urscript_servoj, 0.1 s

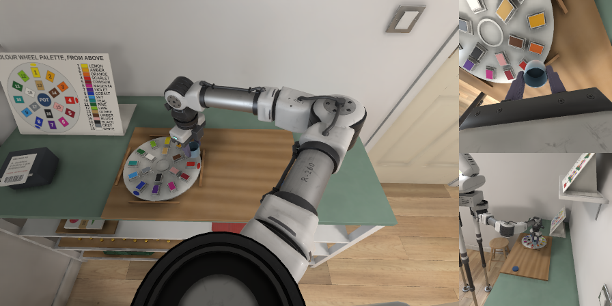R joints 47 91 -98 109 88 -81 10, 709 58 93, 1 0 -100, 79 -62 0, 43. Torso joints 686. Base. Head -7 53. Camera 243 -9 669, 60 -7 -80, -12 -99 0
servoj([0.8221, 1.5953, -1.7171, 1.9059, 1.5414, -1.4218, 0.1793])
rq_move(155)
set_torso([0.686])
set_base([0.000, 0.000, 0.0000])
set_head([-0.1207, 0.9261])

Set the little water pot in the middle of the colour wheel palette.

servoj([0.6939, 1.5849, -1.7097, 1.8833, 1.5389, -1.4258, 0.2859])
rq_move(170)
